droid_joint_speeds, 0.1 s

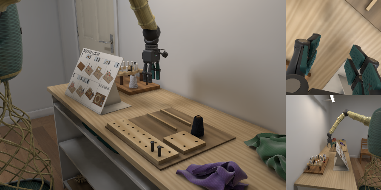R joints 122 17 19 95 -44 -37 92, 789 -209 151, 0 1 -100, -85 -52 -1, 58. Torso joints 768. Base. Camera 237 -1443 521, 36 88 -33, 92 -38 -1

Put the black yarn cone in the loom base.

[0.02, 0.33, -0.11, -0.07, -0.07, -0.08, -0.31, 0.48, -0.007, 0.000, 0.000, 0.00]
